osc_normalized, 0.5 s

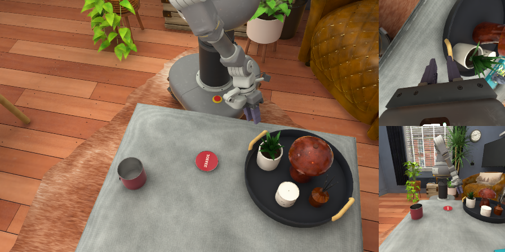R 127 434 118, -6 40 -91, -14 90 41, 27. Camera 655 930 1087, -26 -51 -82, -85 52 -5

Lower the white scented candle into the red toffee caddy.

[-0.018, 0.013, -0.013, 0.006, 0.003, 0.001, 0.43]
